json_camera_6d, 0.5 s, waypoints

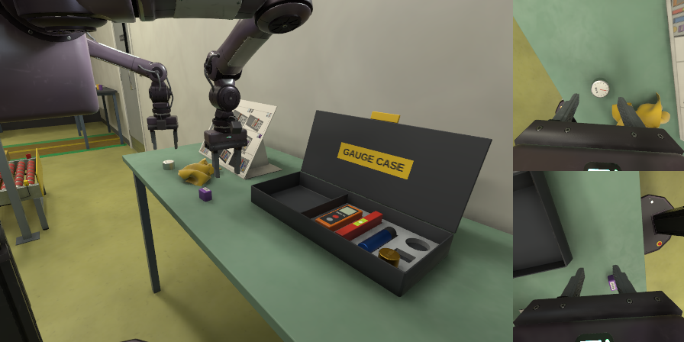R -85 1 801, 0 93 36, -88 17 -45, 52. L -372 -102 1135, -1 93 36, 99 -5 15, 71. Base. Camera 1229, 1 -93 -36
{"right": {"position": [-0.085, 0.001, 0.801], "rotation": [0.479, 0.314, -0.820, -0.878, 0.167, -0.449], "gripper": 0.052}, "left": {"position": [-0.372, -0.102, 1.135], "rotation": [-0.157, -0.355, 0.922, 0.988, -0.046, 0.150], "gripper": 0.071}, "base": [0.000, 0.000, 0.000]}

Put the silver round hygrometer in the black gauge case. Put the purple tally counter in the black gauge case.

{"right": {"position": [-0.168, -0.013, 0.865], "rotation": [0.640, 0.283, -0.714, -0.768, 0.225, -0.599], "gripper": 0.052}, "left": {"position": [-0.372, -0.101, 1.135], "rotation": [-0.156, -0.356, 0.921, 0.988, -0.044, 0.151], "gripper": 0.071}, "base": [0.000, 0.000, 0.000]}
